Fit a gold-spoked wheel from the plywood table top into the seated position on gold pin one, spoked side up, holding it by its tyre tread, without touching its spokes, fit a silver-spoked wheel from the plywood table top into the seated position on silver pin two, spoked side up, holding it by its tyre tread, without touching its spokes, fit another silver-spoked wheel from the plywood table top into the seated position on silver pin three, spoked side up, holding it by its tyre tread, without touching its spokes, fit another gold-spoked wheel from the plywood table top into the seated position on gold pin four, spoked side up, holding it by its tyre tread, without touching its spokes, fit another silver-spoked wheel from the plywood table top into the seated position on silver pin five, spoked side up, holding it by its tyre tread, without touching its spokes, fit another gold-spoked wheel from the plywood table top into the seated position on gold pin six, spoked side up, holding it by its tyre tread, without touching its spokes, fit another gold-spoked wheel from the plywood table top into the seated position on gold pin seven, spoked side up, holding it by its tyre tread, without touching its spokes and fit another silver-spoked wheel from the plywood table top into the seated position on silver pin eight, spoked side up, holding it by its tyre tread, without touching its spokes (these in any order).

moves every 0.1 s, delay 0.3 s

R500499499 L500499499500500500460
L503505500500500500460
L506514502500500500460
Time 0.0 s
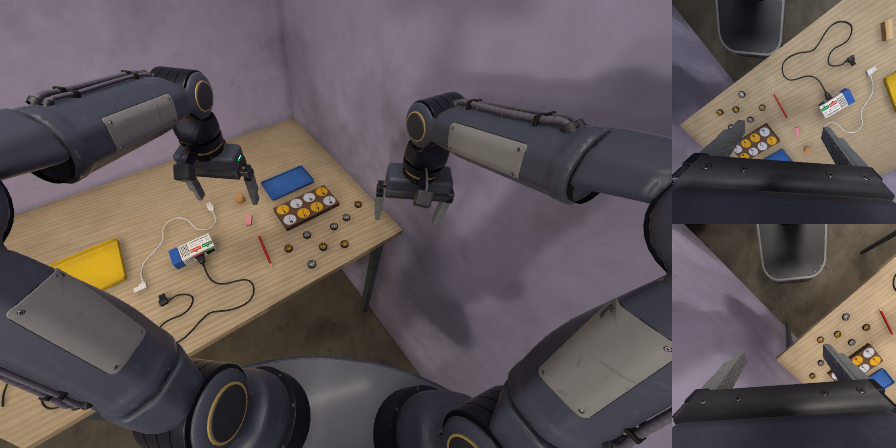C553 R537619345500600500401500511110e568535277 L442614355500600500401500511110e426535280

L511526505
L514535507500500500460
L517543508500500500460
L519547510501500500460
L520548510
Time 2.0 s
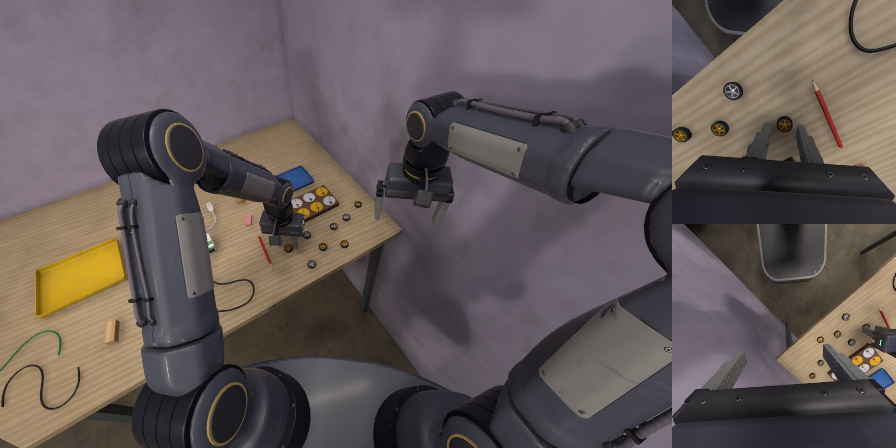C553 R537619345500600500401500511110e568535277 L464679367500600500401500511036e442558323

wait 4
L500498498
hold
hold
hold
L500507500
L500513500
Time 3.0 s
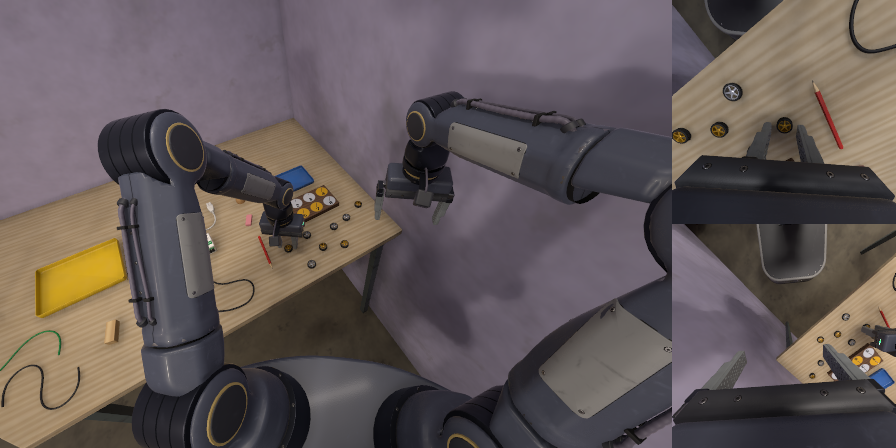C553 R536619345500600500401500511110e568535277 L464679367500600500401500511036e443558324

L500512500
L500506499
hold
hold
hold
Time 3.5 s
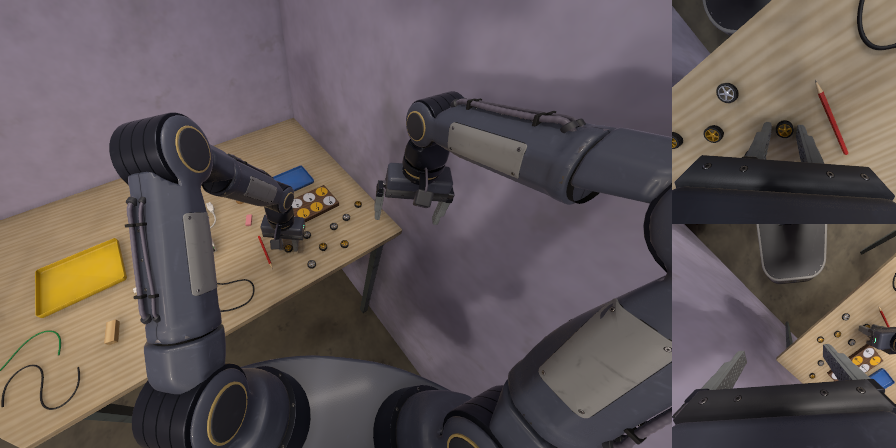C553 R536619345500600500401500511110e568535277 L464683367500600500401500511036e443560326

L500499499500500500485
hold
hold
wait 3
L500494500
L500485499500500500493
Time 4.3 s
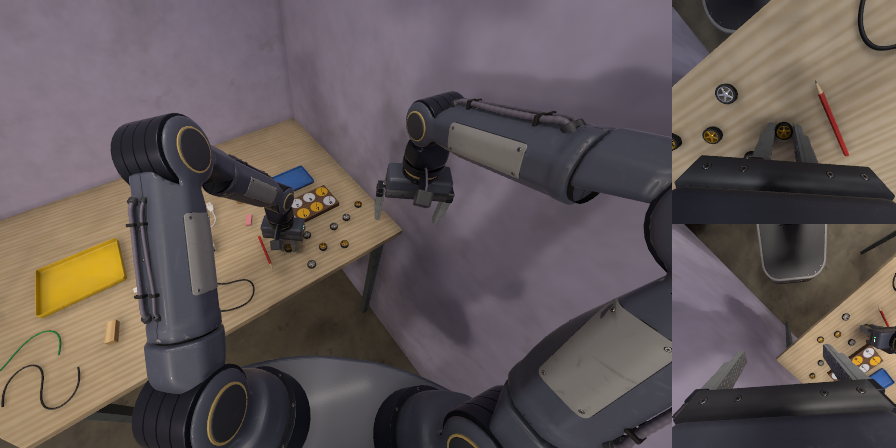C553 R537619345500600500401500511110e568535277 L464683367500600500401500511025e443561326

L500475502500500500504
L498469506
L496471518
L493479532
L490488544
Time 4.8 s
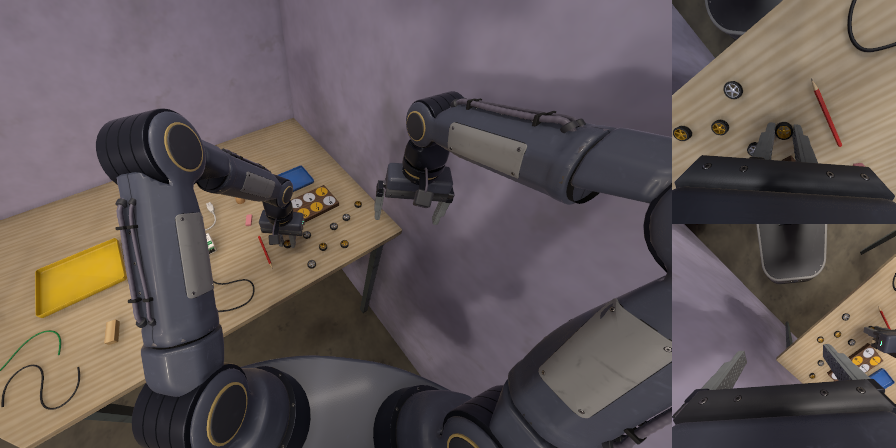C553 R536619345500600500401500511110e568535277 L463676368500600500401500511025e442558323

L489495549
L489499547
L490500545
L492502537
L494505528
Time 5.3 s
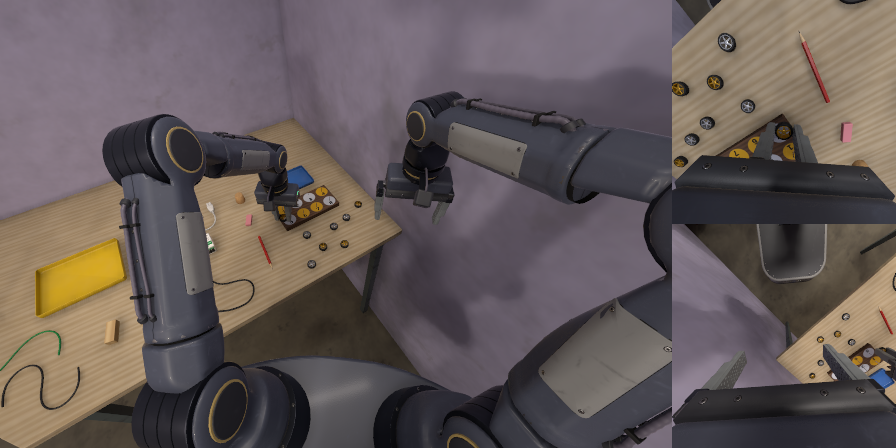C553 R537619345500600500401500511110e568535277 L459669387500600499401500511025e440562326

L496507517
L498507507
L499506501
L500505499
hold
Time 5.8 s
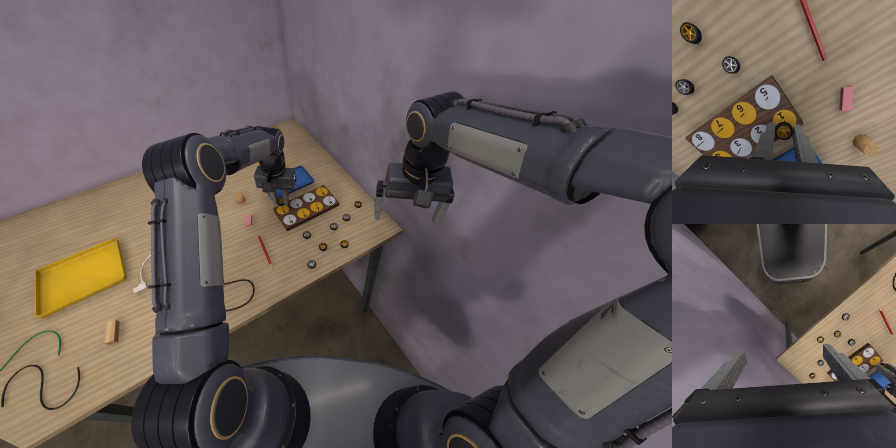C553 R536619345500600500401500511110e568535277 L456671402500600500401500511025e442575335

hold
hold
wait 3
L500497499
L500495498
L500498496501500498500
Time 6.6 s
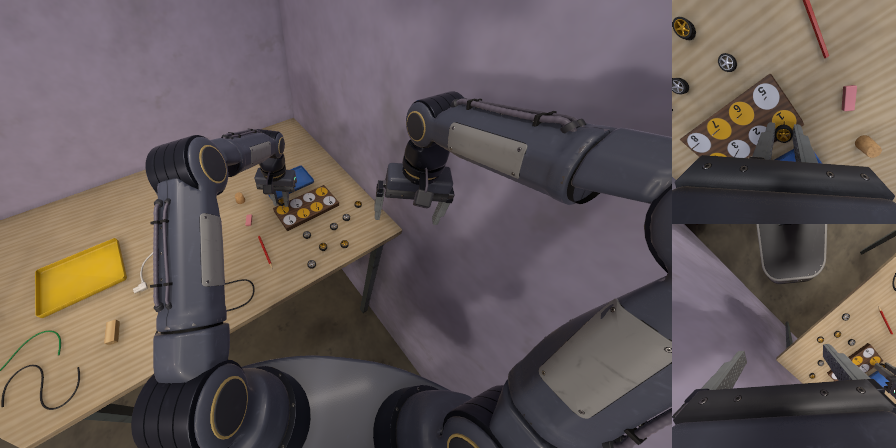C553 R537619345500600500401500511110e568535277 L456673403500600500401500511025e442576335

L500502495501500497500
L499504496
L500503498
L501502499
hold
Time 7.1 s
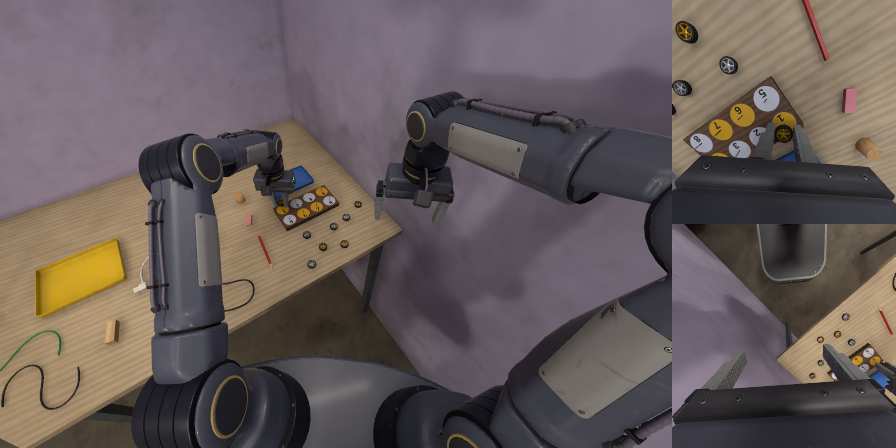C553 R537619345500600500401500511110e568535277 L456673402503600501401502511025e440575335

L500499499
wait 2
L500500499
L500501499
L500502499
L500503500
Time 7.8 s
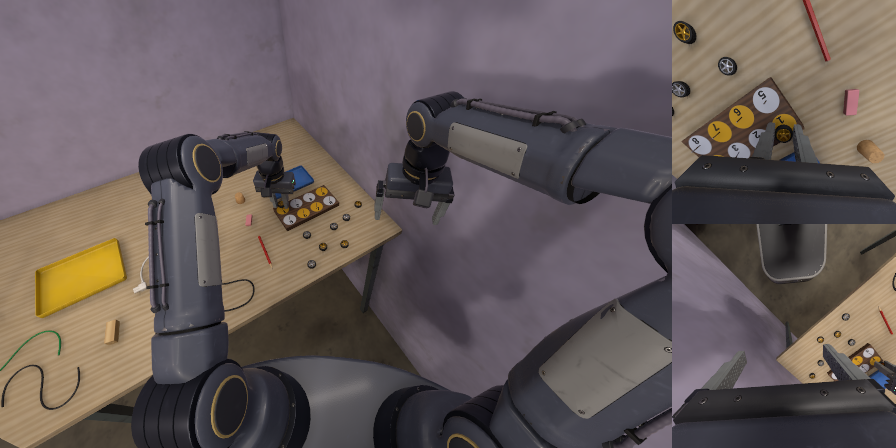C553 R536619345500600500401500511110e568535277 L456674401503600501401503511025e440575335

L500503500
L500503499
L500504499
L500504498
hold
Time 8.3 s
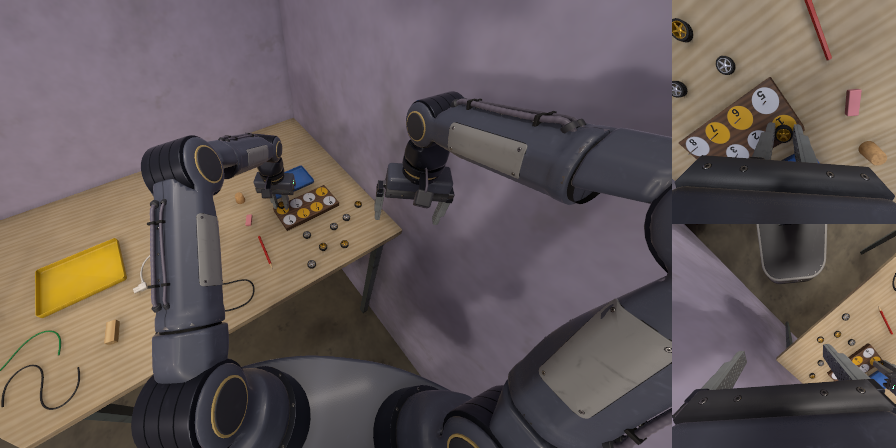C553 R536619345500600500401500511110e568535277 L456676402503600501401503511025e440576335

hold
L500501499500500500510
hold
hold
hold
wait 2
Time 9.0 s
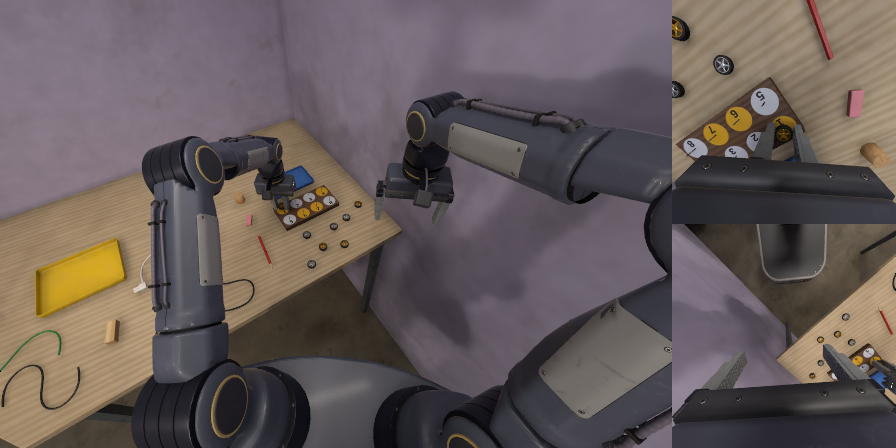C553 R536619345500600500401500511110e568535277 L456677402503600501401503511025e440577336

L500494498
L500487499
L506482494
L515481485
L525484474500500501500
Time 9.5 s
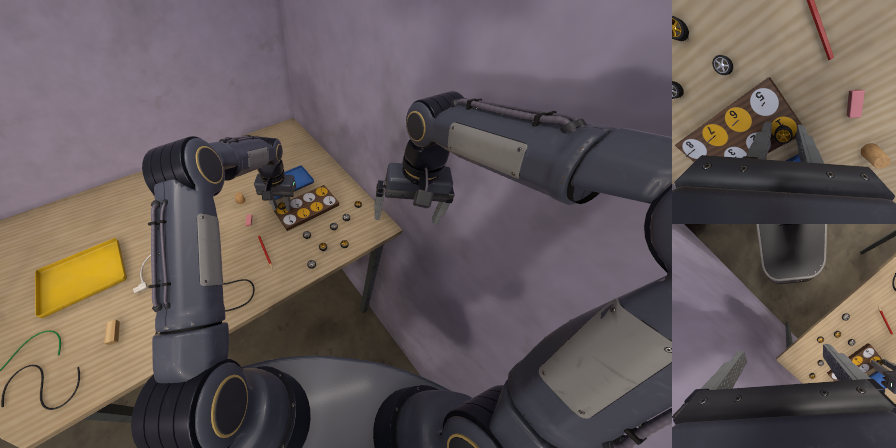C553 R536619345500600500401500511110e568535277 L456677402503600501401503511035e440577335

L532491465
L536498461499500501500
L535503463499500502500
L527508471e513494496
L519514480e509502502
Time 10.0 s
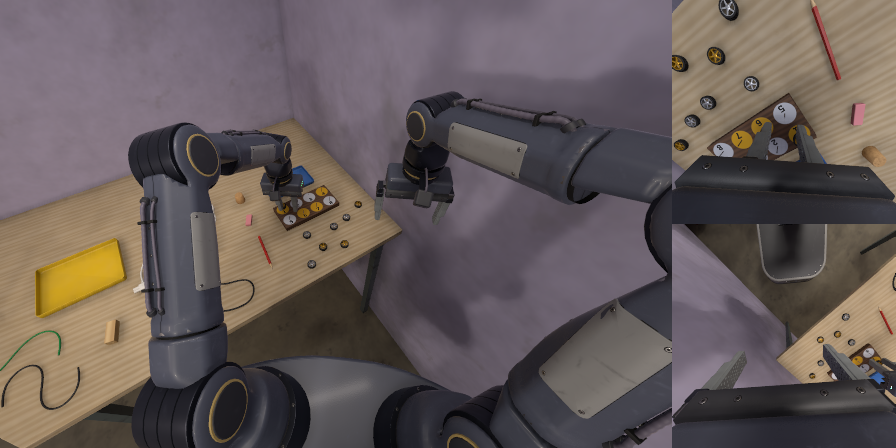C553 R537619345500600500401500511110e568535277 L463670394502600501401502511035e443566330

R500500499 L508517490
L503516496
L500513498
L500509499
L500505499
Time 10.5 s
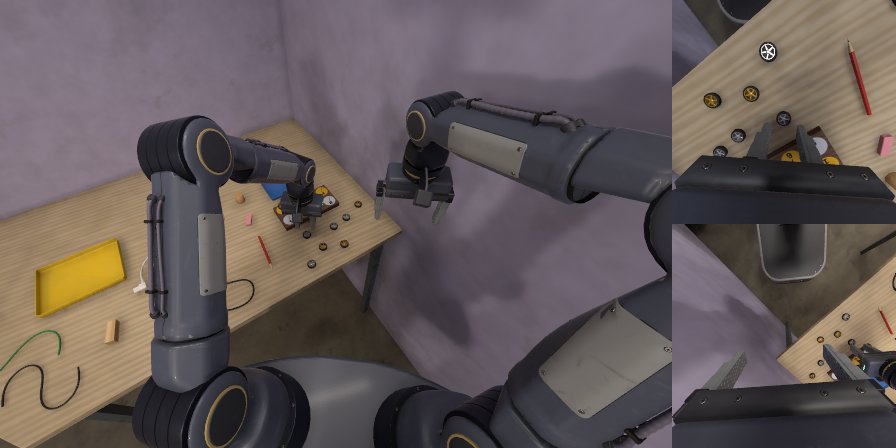C553 R536619345500600500401500511110e568535277 L477674380500600501401500511035e450563328

hold
hold
hold
L500506500
L500512500
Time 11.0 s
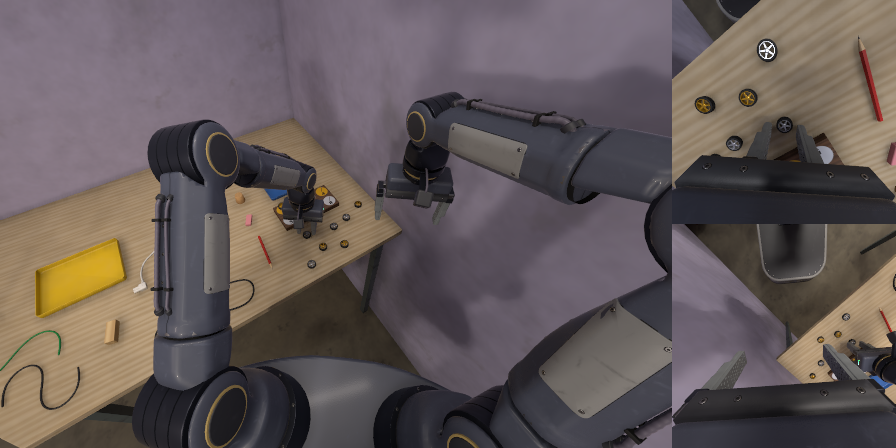C553 R537619345500600500401500511110e568535277 L477679379500600500401500511035e450565330

L499512500
L500506500
L500502499
L500500499
hold
L500499499500500500485
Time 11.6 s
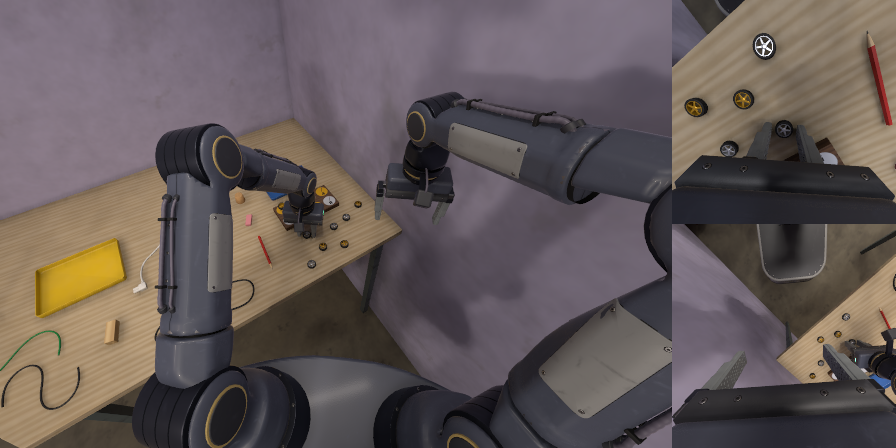C553 R537619345500600500401500511110e568535277 L477683380500600500401500511035e451568331

L500499499
hold
hold
L500498499
L500490499
L500480500500500500493
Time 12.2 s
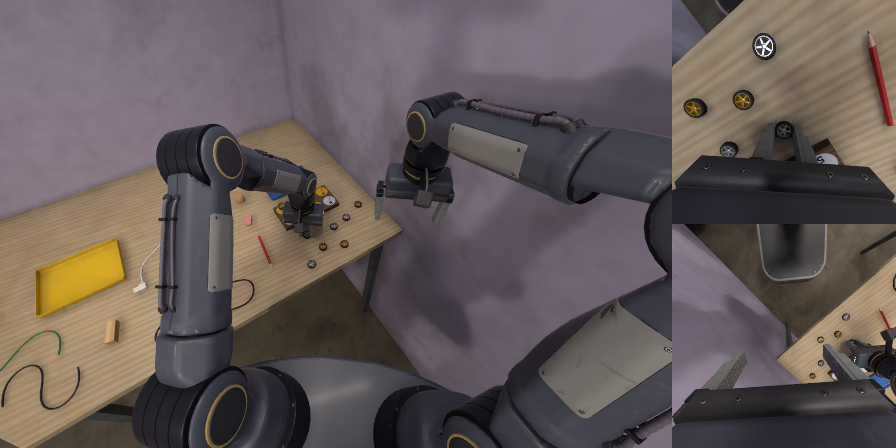C553 R537619345500600500401500511110e568535277 L477684380500600500401500511025e451568332

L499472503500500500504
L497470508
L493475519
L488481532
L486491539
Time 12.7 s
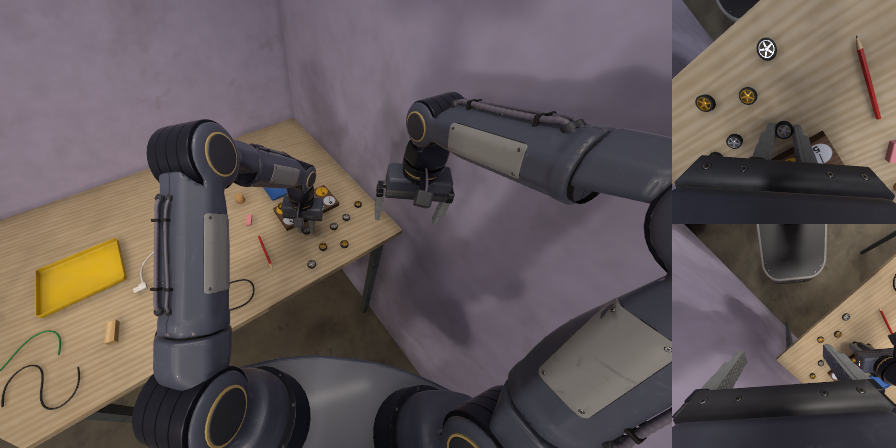C553 R537619345500600500401500511110e568535277 L477677380500600500401500511025e450564329

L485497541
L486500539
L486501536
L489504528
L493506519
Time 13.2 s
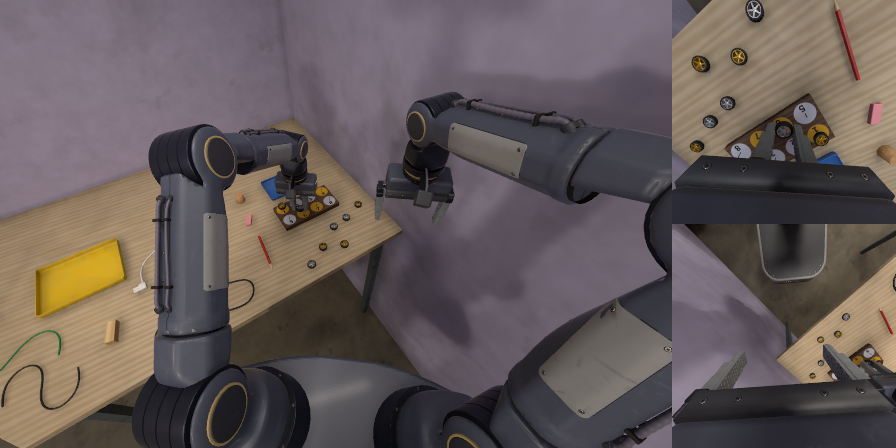C553 R537619345500600500401500511110e568535277 L471669396500600500401500511025e448570333

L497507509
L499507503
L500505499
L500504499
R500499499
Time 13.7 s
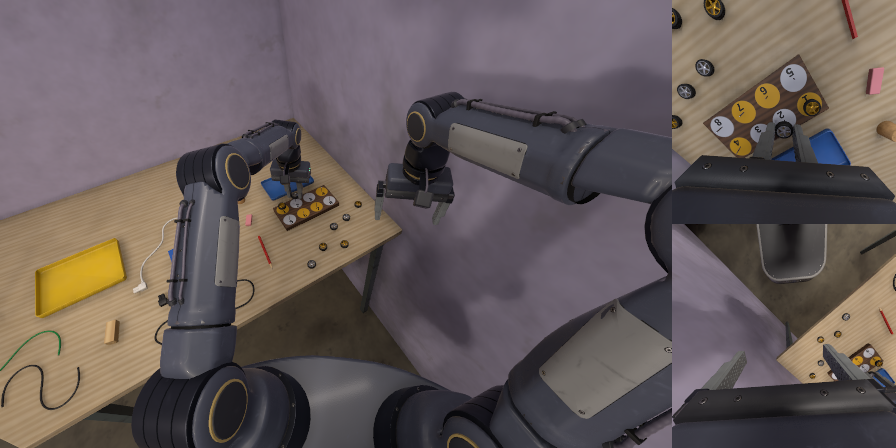C553 R537619345500600500401500511110e568535277 L466671409500600500401500511025e449583339

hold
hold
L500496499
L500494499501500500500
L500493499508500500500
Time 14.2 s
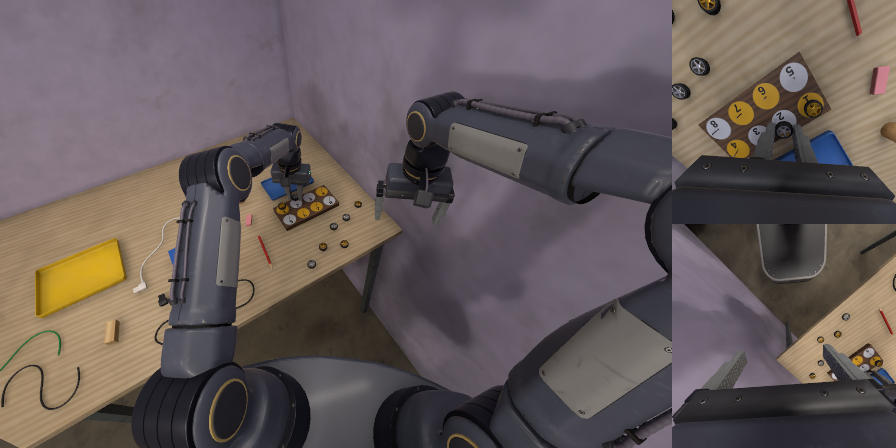C553 R537619345500600500401500511110e568535277 L466673410500600500401500511025e449584339

L500495499515500500500
L500498499514500499500
L500503499509500499500
L500506500
L500505499
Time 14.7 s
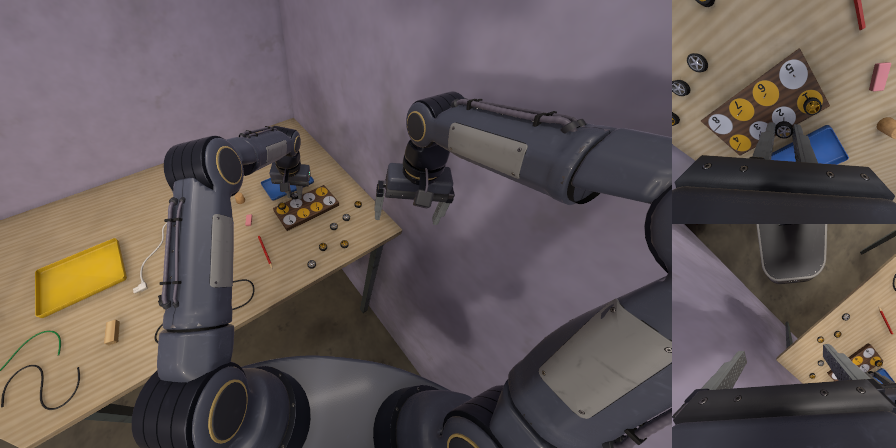C553 R537619345500600500401500511110e568535277 L466671410500599513401499510025e448577336

hold
hold
hold
hold
hold
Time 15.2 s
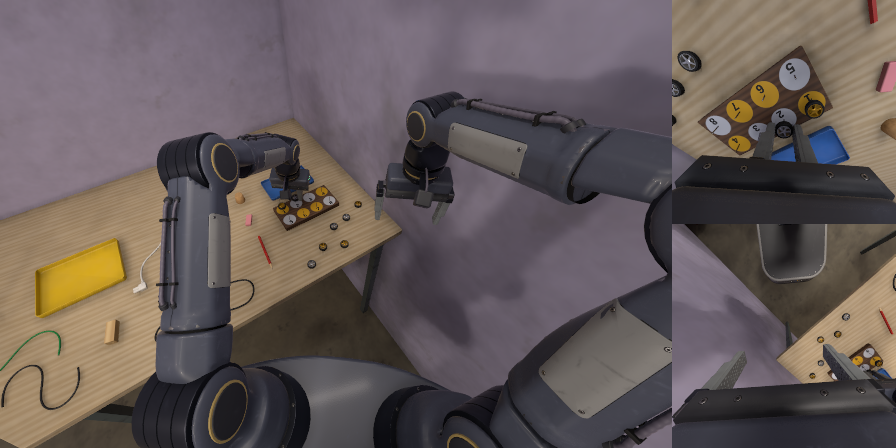C553 R537619345500600500401500511110e568535277 L466674410501598518401499510025e447574335

L500500499
L500501499
L500502499
L500503499
L500503499
L500503499
L500503499
L500503499
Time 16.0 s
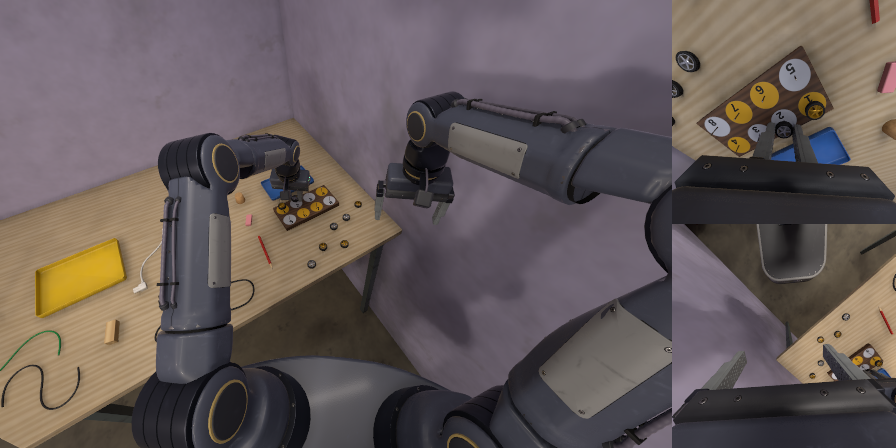C553 R537619345500600500401500511110e568535277 L466675410501598518401499510025e447575335

L500502499
hold
hold
L500499499
hold
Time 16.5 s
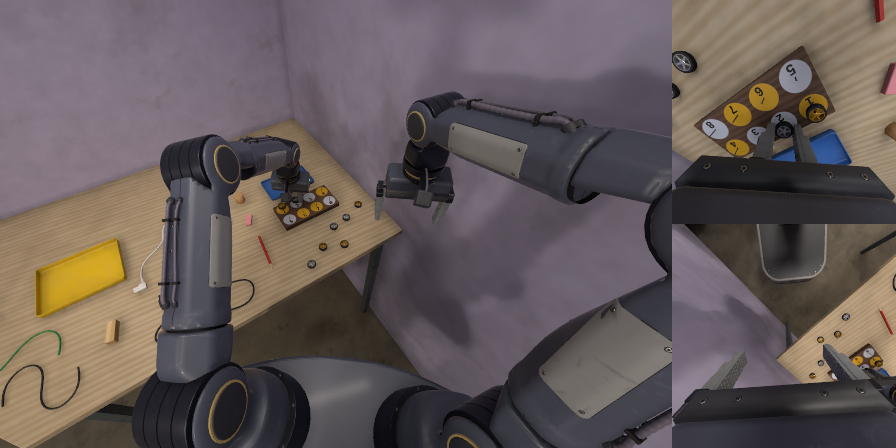C553 R537619345500600500401500511110e568535277 L466676410501598518401499510025e447576336

hold
hold
L500499499500500500510
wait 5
L500497499
L500491499
L504485497
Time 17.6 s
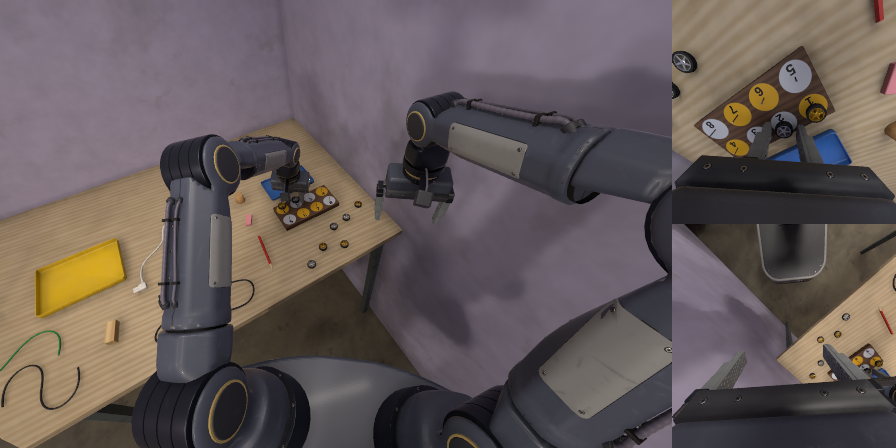C553 R537619345500600500401500511110e568535277 L466676410501598518401499510035e447576336

L514483490499500500500
L525485482497500500500
L534492475496500500500
L539496473496500500500
L542499470495501500500
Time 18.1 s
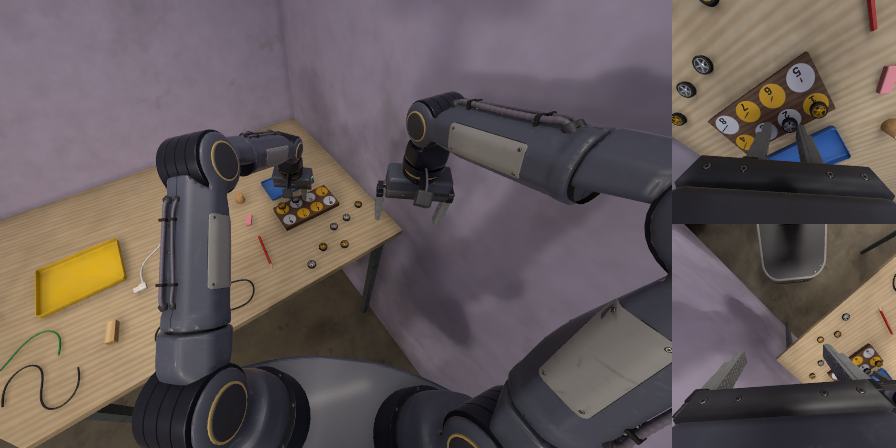C553 R537619345500600500401500511110e568535277 L470671407501599517401499510035e448572334

L541500471495501500500
L538504472495500500500
L533508476496500500500
L520513485497500500500
L511516492
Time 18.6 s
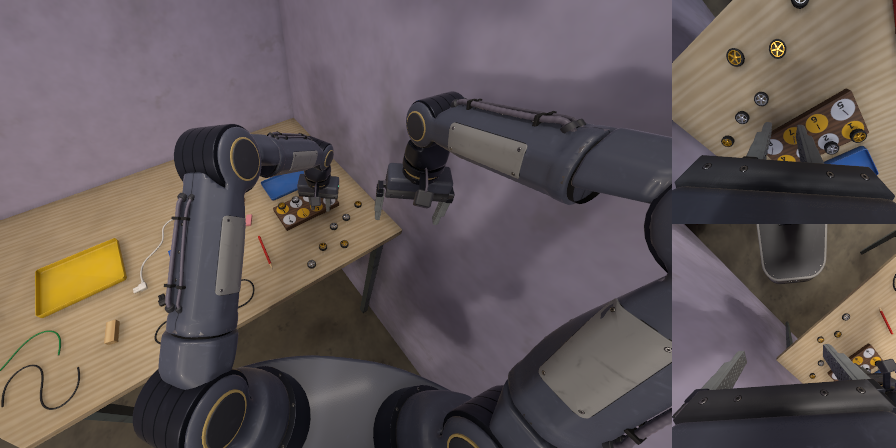C553 R537619345500600500401500511110e568535277 L490670393501600509401500511035e458567331

L504517496
L501513498
L499509499
L499505500
hold
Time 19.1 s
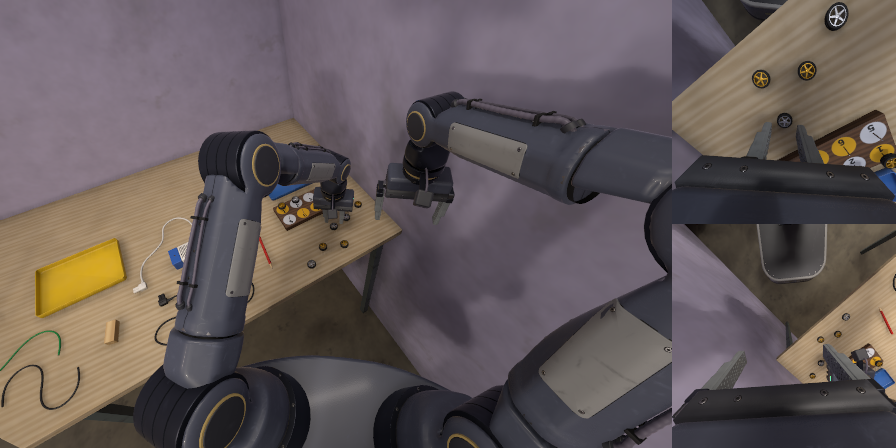C553 R537619345500600500401500511110e567535277 L498677388501600505401500511035e465570331

hold
hold
L500506500
L500512500
L499512500
L499506500
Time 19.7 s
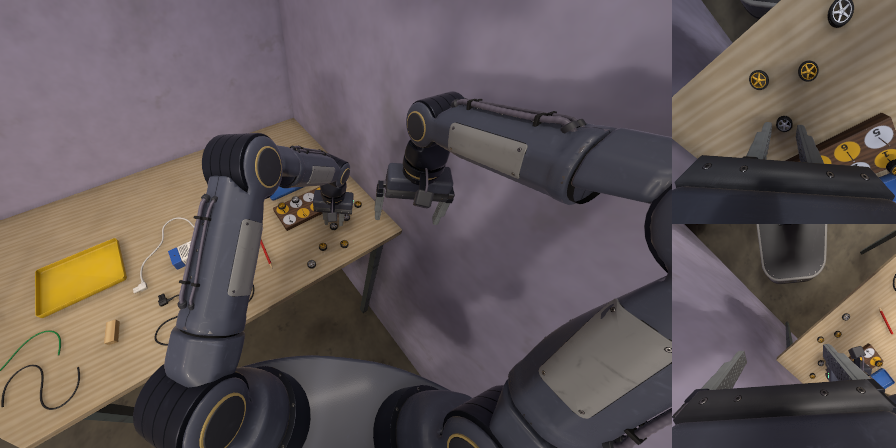C553 R537619345500600500401500511110e568535277 L498679388501600505401500511035e465572332

hold
hold
L500499499500500500486
hold
hold
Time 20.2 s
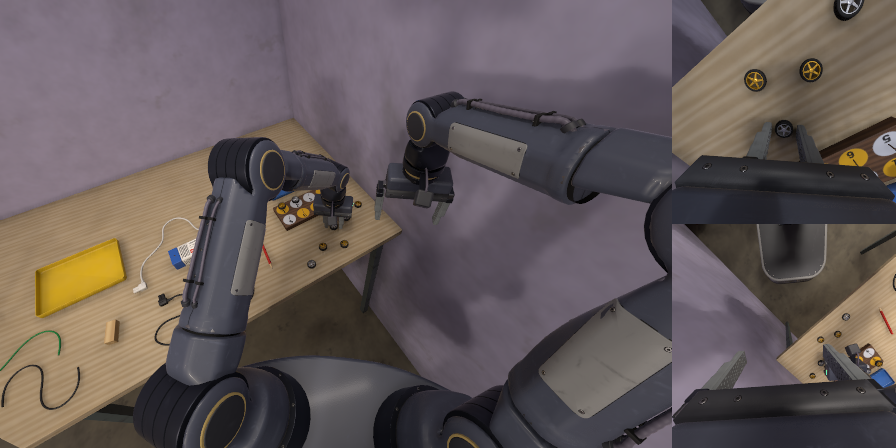C553 R537619345500600500401500511110e567535277 L498684388501600505401500511035e466574334

hold
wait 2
L500498499500500500493
L500490499
L499480500500500500504
L497471503
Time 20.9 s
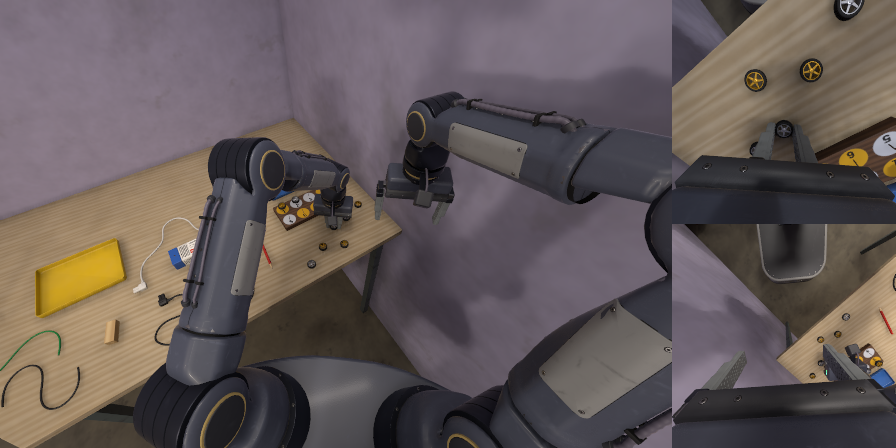C553 R537619345500600500401500511110e567535277 L498684388501600505401500511025e466574334

L493468508
L485474519
L476483530
L471492537
L470497539
